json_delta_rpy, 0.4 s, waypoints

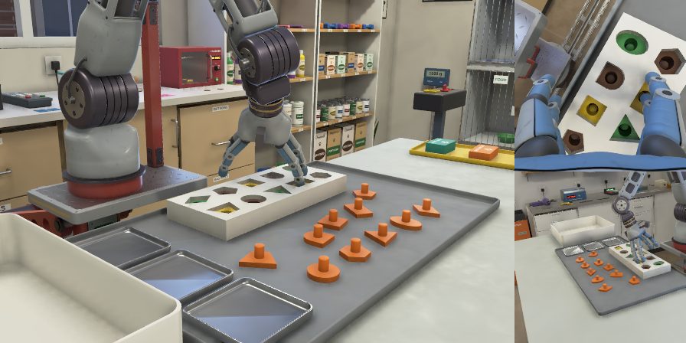R 654 125 58, -34 35 -87, 84 53 -11, 126, tips 18 -74 147, 18 74 147, -18 74 147, -18 -73 147. Base. Camera 1270 -583 318, -64 72 -27, 74 67 1

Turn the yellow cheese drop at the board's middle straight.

{"arm": {"position": {"x": 2.9, "y": 4.1, "z": 8.4}, "rotation": {"roll": 0.0, "pitch": 0.1, "yaw": 0.0}, "thumb": {"thumb_x": 0.0, "thumb_y": 0.1, "thumb_z": 0.0}, "index": {"index_x": 0.0, "index_y": -0.1, "index_z": 0.1}, "middle": {"middle_x": 0.0, "middle_y": -0.1, "middle_z": 0.1}, "ring": {"ring_x": 0.0, "ring_y": -0.6, "ring_z": 0.1}}, "base": {"forward": 0.0, "left": 0.1, "turn_left": 0.0}}
